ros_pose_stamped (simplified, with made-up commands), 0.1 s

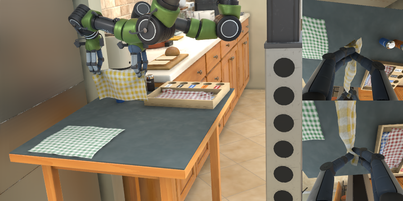R 424 8 177, 0 0 -100, -2 -100 0, 0, tips 0 -5 142, 12 6 145, -12 8 145. L 611 6 188, 1 1 -100, -1 -100 -1, 0, tips 0 4 142, 12 -2 144, -12 -6 145. Base. Camera -188 1393 525, 37 -88 -29, -93 -36 -9
right_pose: {position: {x: 0.4240, y: 0.0084, z: 0.1769}, orientation: {x: -1.000, y: 0.011, z: 0.001, w: 0.001}}
right_gripper: {position: 0.0000}
right_thumb: {thumb_x: 0.0000, thumb_y: -0.0050, thumb_z: 0.1424}
right_index: {index_x: 0.0115, index_y: 0.0059, index_z: 0.1448}
right_middle: {middle_x: -0.0115, middle_y: 0.0076, middle_z: 0.1453}
left_pose: {position: {x: 0.6109, y: 0.0063, z: 0.1884}, orientation: {x: -1.000, y: 0.004, z: -0.003, w: 0.004}}
left_gripper: {position: 0.0000}
left_thumb: {thumb_x: 0.0000, thumb_y: 0.0039, thumb_z: 0.1418}
left_index: {index_x: 0.0115, index_y: -0.0023, index_z: 0.1440}
left_middle: {middle_x: -0.0115, middle_y: -0.0064, middle_z: 0.1452}
base: {forward: 0.0000, left: 0.0000, turn_left: 0.000}

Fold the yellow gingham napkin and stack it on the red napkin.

right_pose: {position: {x: 0.3853, y: 0.0077, z: 0.1756}, orientation: {x: -1.000, y: 0.011, z: 0.002, w: 0.001}}
right_thumb: {thumb_x: 0.0000, thumb_y: 0.0070, thumb_z: 0.1362}
right_index: {index_x: 0.0115, index_y: -0.0037, index_z: 0.1407}
right_middle: {middle_x: -0.0115, middle_y: -0.0042, middle_z: 0.1400}
left_pose: {position: {x: 0.5729, y: 0.0044, z: 0.1889}, orientation: {x: -1.000, y: 0.007, z: -0.003, w: 0.006}}
left_thumb: {thumb_x: 0.0000, thumb_y: -0.0072, thumb_z: 0.1361}
left_index: {index_x: 0.0115, index_y: 0.0050, index_z: 0.1405}
left_middle: {middle_x: -0.0115, middle_y: 0.0055, middle_z: 0.1400}
